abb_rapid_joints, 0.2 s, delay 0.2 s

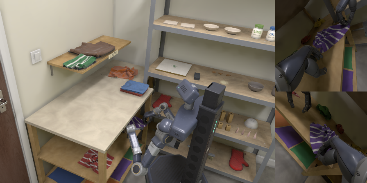R joints -13 9 15 119 20 -91 -27, 439 -131 506, 9 6 -99, 85 51 11, 0, tips 15 40 122, 21 55 125, 4 55 124, -13 51 122, -28 53 109. L joints 64 39 -79 114 49 -68 -7, 464 124 521, 14 -12 -98, -75 63 -18, 38, tips 15 -21 124, 21 -74 125, 4 -75 125, -13 -74 121, -28 -76 109. Torso joints 178. Base. Camera -435 1344 1837, 48 -71 -50, -80 -59 7
T_ROB_R: MoveAbsJ [-13.0,9.4,15.0,119.2,20.0,-90.6,-26.6], vmax, fine, tool0;
T_ROB_R: g_MoveTo 0.0;
T_ROB_R: Set_thumb [15.0,40.3,122.4];
T_ROB_R: Set_index [20.6,54.5,124.7];
T_ROB_R: Set_middle [4.4,55.1,124.4];
T_ROB_R: Set_ring [-12.7,51.4,121.8];
T_ROB_R: Set_little [-27.9,53.2,109.2];
T_ROB_L: MoveAbsJ [64.4,39.1,-78.5,113.8,48.9,-68.0,-7.1], vmax, fine, tool0;
T_ROB_L: g_MoveTo 38.1;
T_ROB_L: Set_thumb [15.0,-20.9,124.1];
T_ROB_L: Set_index [21.0,-73.5,125.4];
T_ROB_L: Set_middle [3.7,-74.6,125.0];
T_ROB_L: Set_ring [-12.9,-73.6,121.3];
T_ROB_L: Set_little [-27.6,-76.0,109.1];
Set_torso [177.6];
Set_base [0.0,0.0,0.0];

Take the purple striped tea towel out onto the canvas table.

T_ROB_R: Set_thumb [16.4,45.4,120.6];
T_ROB_R: Set_index [20.3,49.7,122.9];
T_ROB_R: Set_middle [4.4,55.5,124.2];
T_ROB_R: Set_ring [-12.7,51.8,121.7];
T_ROB_R: Set_little [-27.7,53.7,109.1];
T_ROB_L: MoveAbsJ [56.9,45.9,-74.3,104.4,63.2,-67.0,-20.2], vmax, fine, tool0;
T_ROB_L: g_MoveTo 36.9;
T_ROB_L: Set_middle [3.7,-72.6,125.0];
T_ROB_L: Set_ring [-13.0,-73.5,121.1];
T_ROB_L: Set_little [-27.6,-75.6,109.1];
Set_base [0.2,0.0,0.0];
